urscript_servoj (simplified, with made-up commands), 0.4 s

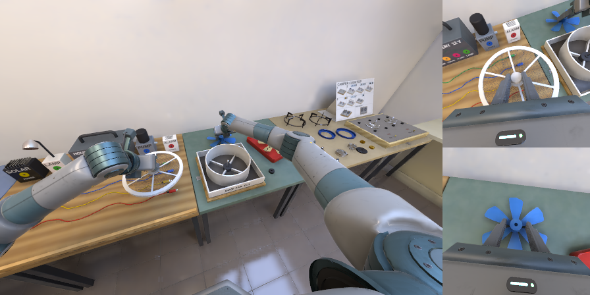R joints 69 29 -75 62 -132 55 43, 902 -283 12, 61 -3 -79, -5 -100 0, 54. L joints 63 35 -62 130 -138 99 64, 612 113 156, 60 -14 -78, -23 -97 0, 31. Torso joints 695. Camera 137 -27 609, 72 -24 -65, -32 -95 0
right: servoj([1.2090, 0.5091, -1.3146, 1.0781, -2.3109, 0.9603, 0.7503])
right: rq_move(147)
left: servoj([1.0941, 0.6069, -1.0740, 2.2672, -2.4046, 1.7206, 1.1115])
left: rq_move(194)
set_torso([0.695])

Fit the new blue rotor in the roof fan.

right: servoj([1.2090, 0.5066, -1.3146, 1.0731, -2.3103, 0.9587, 0.7481])
right: rq_move(227)
left: rq_move(214)
